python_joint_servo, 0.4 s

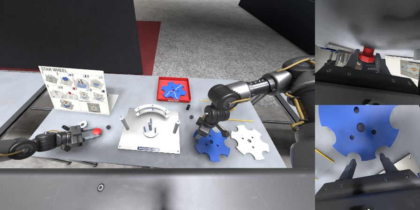R joints 89 36 -117 134 -70 -19 129, 351 -246 55, 0 0 -100, -83 56 0, 70. L joints 61 82 -124 107 11 22 47, 363 379 16, 42 -73 -54, 86 51 0, 46. Torso joints 786. Base. Head 0 54. Camera 123 0 640, 58 0 -81, 0 -100 0
right.servo_j([1.562, 0.630, -2.047, 2.344, -1.218, -0.335, 2.252])
right.gripper.move(0.070)
left.servo_j([1.071, 1.425, -2.162, 1.876, 0.196, 0.378, 0.824])
left.gripper.move(0.046)
torso.move(0.786)
base.move(0.000, 0.000, 0.000)
head.move(-0.001, 0.948)

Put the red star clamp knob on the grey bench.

left.servo_j([1.072, 1.425, -2.162, 1.876, 0.193, 0.378, 0.825])
left.gripper.move(0.070)
